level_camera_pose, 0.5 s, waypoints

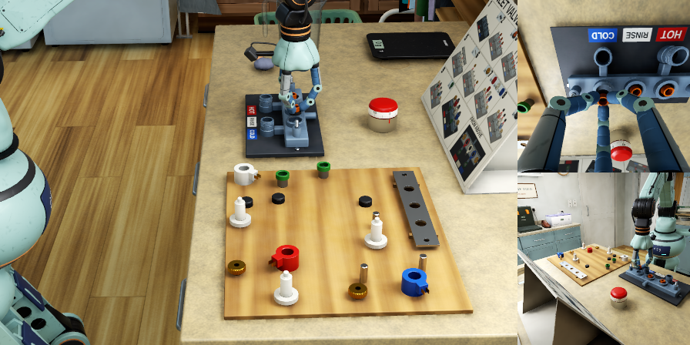R 64 757 1591, 1 100 1, 50 -1 87, 12, tips 0 -15 146, 12 7 146, -12 6 146. Base. Camera 1697, -1 50 87, 100 2 0
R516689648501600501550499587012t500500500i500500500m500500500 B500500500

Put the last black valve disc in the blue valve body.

R516694648501600501550499587000t500509495i487493493m512493493
